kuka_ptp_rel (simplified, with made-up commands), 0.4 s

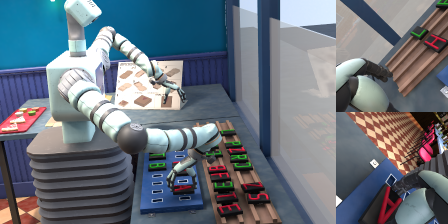R joints 46 54 -54 85 142 -138 -89, 377 -311 58, 1 0 -100, -100 1 -1, 67, tips 12 1 105, 17 81 106, 3 82 105. L joints 31 109 -59 126 53 -33 74, 377 420 157, 1 0 -100, -100 0 -1, 81, tips 13 9 104, 18 -87 105, 3 -89 105. Torso joints 308. Base. Camera 349 -1604 743, 0 95 -30, 100 -2 -8

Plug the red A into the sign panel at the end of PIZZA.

R: PTP_REL {A1 0.30, A2 -0.94, A3 -0.19, A4 -1.98, A5 -0.24, A6 -0.95, A7 -1.17}
R: GRIP(52.5)
